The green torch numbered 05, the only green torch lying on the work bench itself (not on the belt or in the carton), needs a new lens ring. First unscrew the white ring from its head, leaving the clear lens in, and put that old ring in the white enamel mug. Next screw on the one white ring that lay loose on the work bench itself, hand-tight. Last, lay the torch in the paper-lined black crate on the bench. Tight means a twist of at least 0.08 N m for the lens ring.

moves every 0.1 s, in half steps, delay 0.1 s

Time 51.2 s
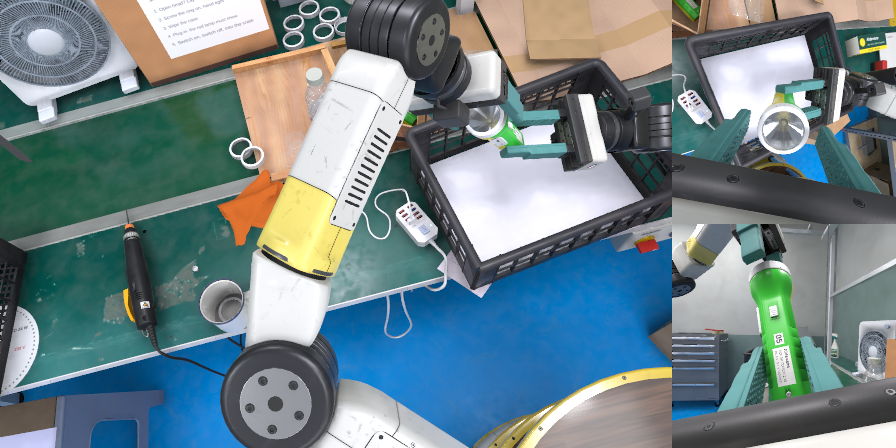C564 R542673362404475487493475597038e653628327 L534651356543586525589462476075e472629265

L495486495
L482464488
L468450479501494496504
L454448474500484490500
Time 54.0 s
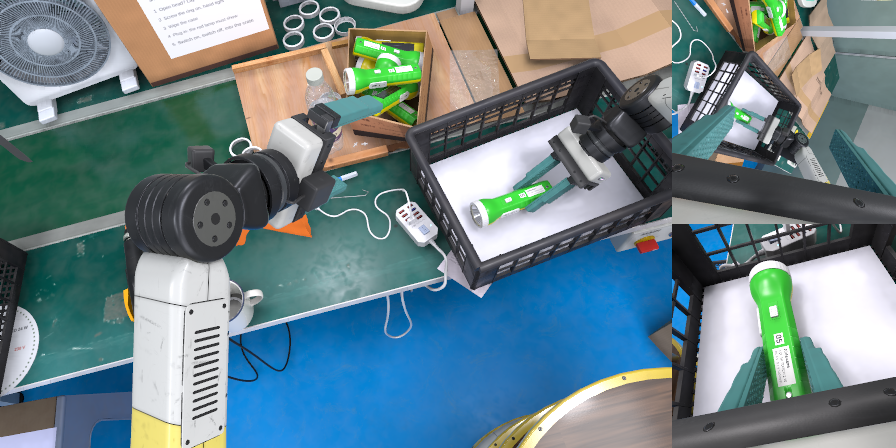C564 R564741369432570476467500594038e628628329 L490637339548561563546421541108e458637219

hold
hold
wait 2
R504500499
hold
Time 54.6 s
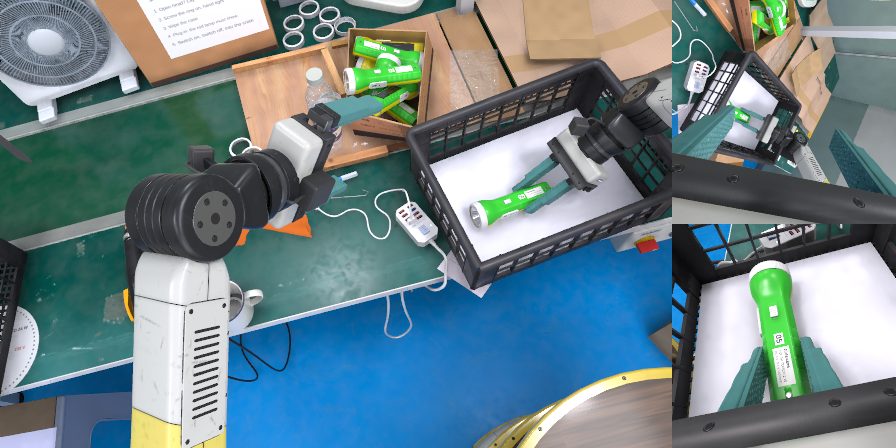C564 R564741369432569476467500594038e628628329 L490637339548561563546421541108e458637219

L504498499
hold
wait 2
R502500498500500498527 L503498497
hold
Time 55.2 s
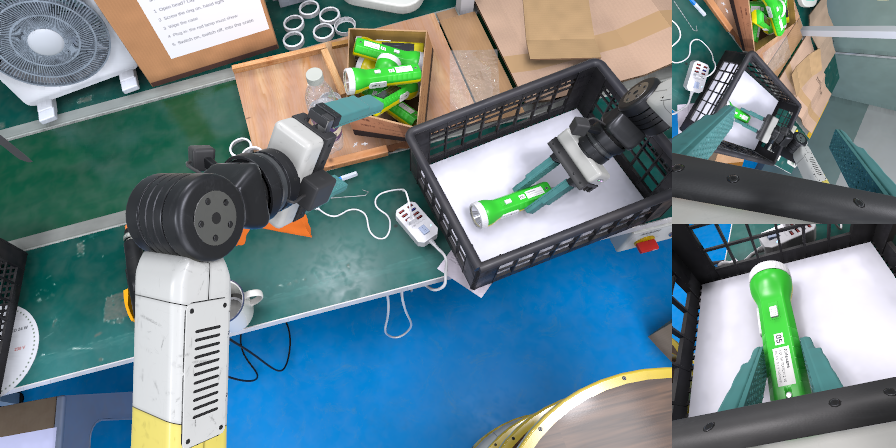C564 R564741369432569476467500594038e628628330 L490637339548561563546421541108e458637219

hold
hold
hold
hold
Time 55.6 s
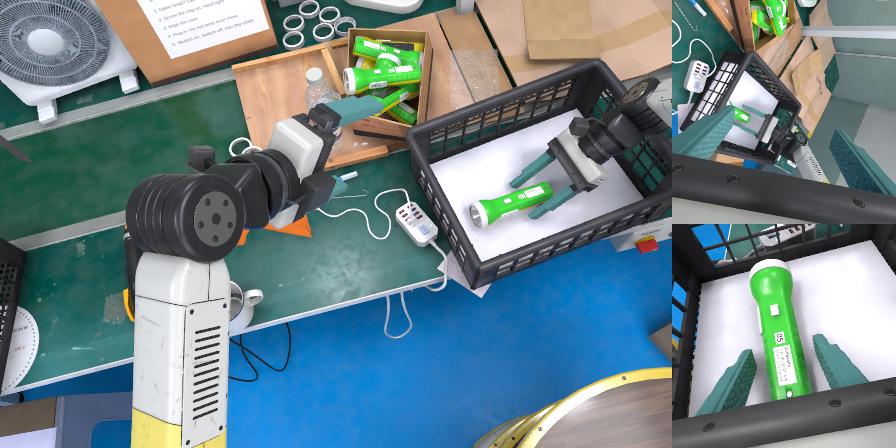C564 R564742369433570476467500594065e628628329 L490637339548561563546421541108e458637219

R504484499
R506460499
R508436500500500500504
R508418502
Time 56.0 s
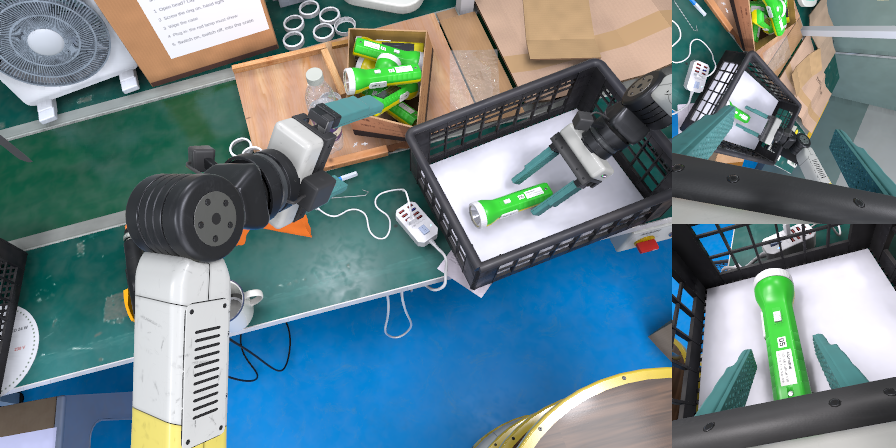C564 R565734369433570476467500594065e628622327 L490637339548561563546421541108e458637219

R512410502500500502515
R514406503
R516406503500500500529
R516406503
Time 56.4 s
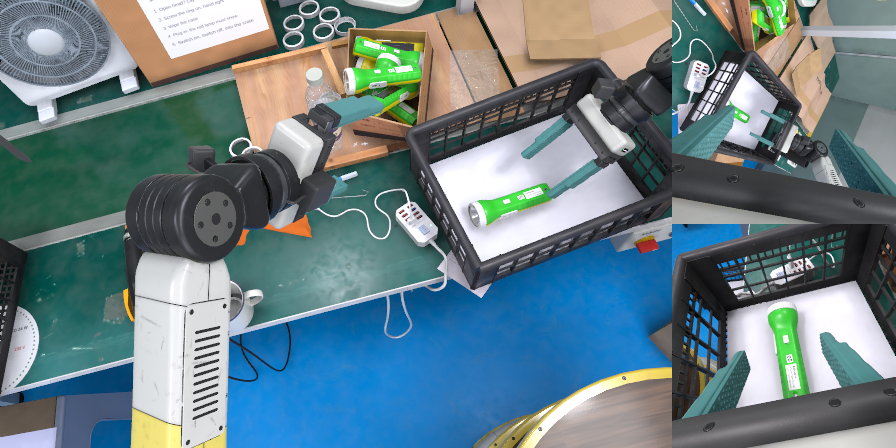C564 R567713370432570476467500594094e630609321 L490637339548561563546421541108e458637219

R516412503500498500510
R514422503
R512436502500500502506
R510450500
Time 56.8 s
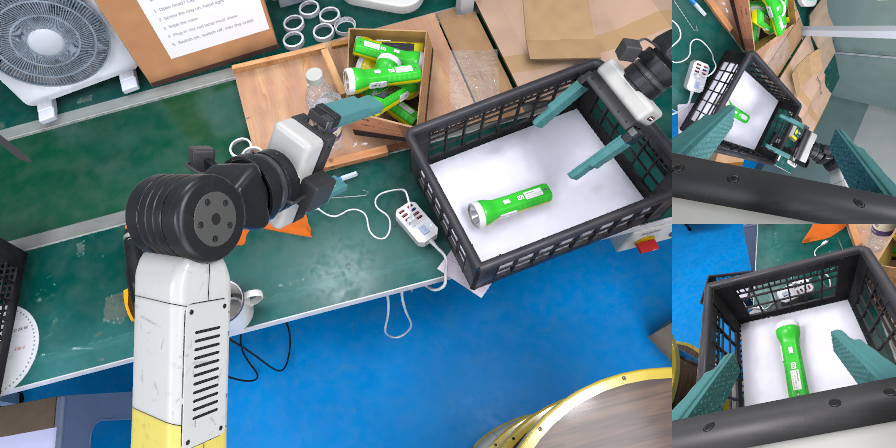C564 R570696371432570476467500594110e631600315 L490637339548561563546421541108e458637219

R508468500
hold
hold
hold
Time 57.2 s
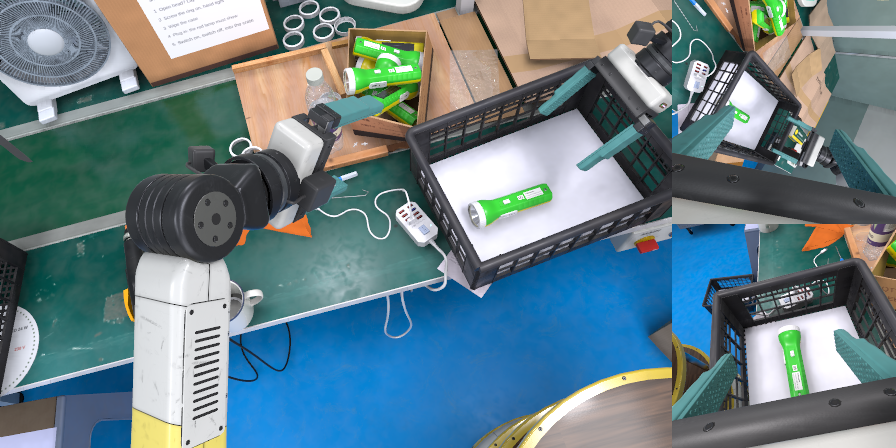C564 R571692371432569476467500594110e632599313 L490637339548561563546421541108e458637219

hold
hold
hold
hold
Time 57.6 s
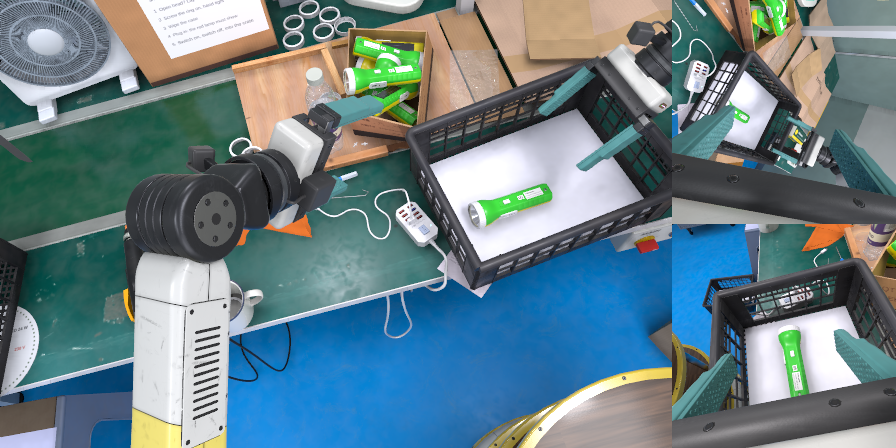C564 R571692371432569476467500594110e632599313 L490637339548561563546421541108e458637219

hold
hold
hold
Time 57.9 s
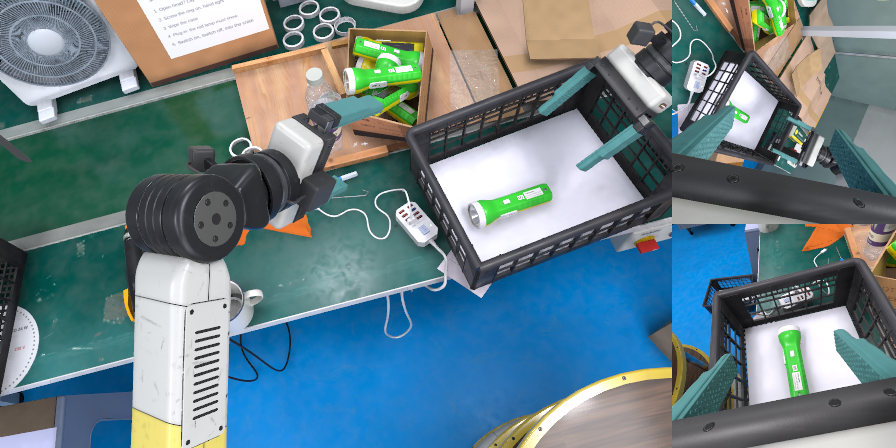C564 R571692371432569476467500594110e632599313 L490637339548561563546421541108e458637219

hold
hold
hold
hold
hold
hold
hold
hold
hold
hold
hold
hold
R502498498
done
